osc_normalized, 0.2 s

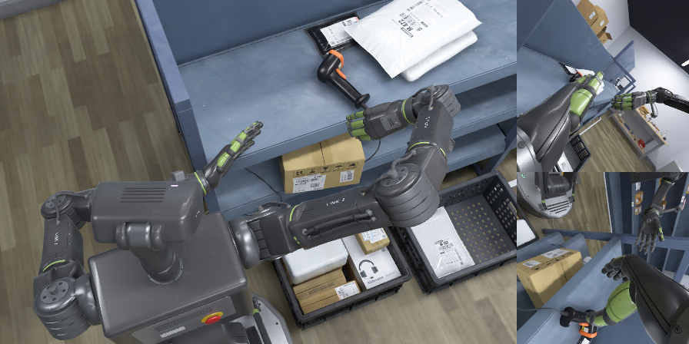R 247 -572 1091, 66 -10 -74, -10 97 -23, 78, tips 15 1 124, 20 94 125, 4 94 125, -12 94 122, -28 94 107. L 225 -272 1115, -48 -88 -4, -87 48 -11, 30, tips 56 -104 74, 27 -144 97, 4 -153 102, -18 -145 97, -40 -123 85. Camera -346 -106 2211, 45 -12 -89, -35 -94 -5

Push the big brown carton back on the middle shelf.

[-0.001, 0.001, -0.007, 0.000, 0.000, 0.000, -0.63, 0.000, 0.000, 0.000, 0.000, 0.000, 0.000, 0.000, 0.000, 0.000, 0.000, 0.000, 0.000, 0.000, 0.000, 0.000, 0.000, 0.000, 0.000, 0.000, 0.000, 0.000, 0.38, 0.000, 0.000, 0.000, 0.000, 0.000, 0.000, 0.000, 0.000, 0.000, 0.000, 0.000, 0.000, 0.000, 0.000, 0.000]
